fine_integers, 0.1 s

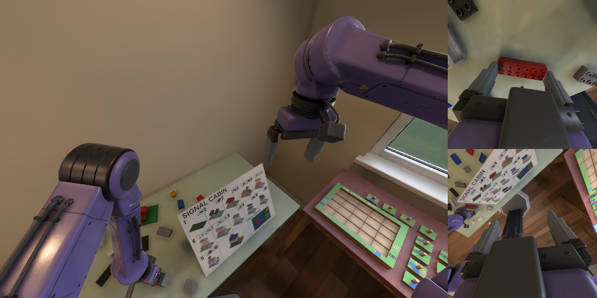R 376 -195 519, 0 0 -100, 0 -100 0, 94. L 273 246 32, 0 0 -100, -33 -95 0, 94. Base. Camera 134 -10 769, 75 -8 -65, -11 -99 0
37639,-19542,51877,-31405,-21,-13,9400,27295,24635,3225,-30963,5180,-14,9355,0,0,0

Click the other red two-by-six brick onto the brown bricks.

37657,-19519,51869,-31406,-15,-9,9400,27307,24638,3216,-30963,5182,-11,5355,1,0,0
